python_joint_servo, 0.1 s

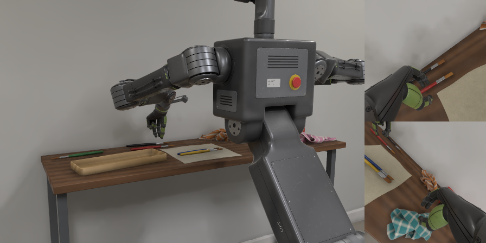R joints 28 85 -39 134 53 -57 46, 386 -300 129, 0 0 -100, 99 17 0, 25, tips 15 27 124, 24 66 126, 7 67 125, -10 40 66, -21 39 60. L joints 68 31 -80 89 38 -70 65, 585 116 70, 0 0 -100, -100 -3 0, 28, tips 15 -25 124, 24 -68 126, 6 -68 125, -10 -40 66, -22 -39 60. Torso joints 404. Base. Camera -835 729 376, 88 -45 -16, -46 -89 0
right.servo_j([0.489, 1.484, -0.688, 2.342, 0.928, -0.994, 0.810])
right.gripper.move(0.025)
right.move_thumb(0.015, 0.027, 0.124)
right.move_index(0.024, 0.066, 0.126)
right.move_middle(0.007, 0.067, 0.125)
right.move_ring(-0.010, 0.040, 0.066)
right.move_little(-0.021, 0.039, 0.060)
left.servo_j([1.190, 0.535, -1.393, 1.556, 0.669, -1.229, 1.130])
left.gripper.move(0.028)
left.move_thumb(0.015, -0.025, 0.124)
left.move_index(0.024, -0.068, 0.126)
left.move_middle(0.006, -0.068, 0.125)
left.move_ring(-0.010, -0.040, 0.066)
left.move_little(-0.022, -0.039, 0.060)
torso.move(0.404)
base.move(0.000, 0.000, 0.000)

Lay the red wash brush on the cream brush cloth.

right.move_middle(0.007, 0.068, 0.125)
right.move_ring(-0.010, 0.041, 0.066)
left.servo_j([1.174, 0.527, -1.390, 1.444, 0.683, -1.138, 1.054])
left.move_little(-0.021, -0.039, 0.060)
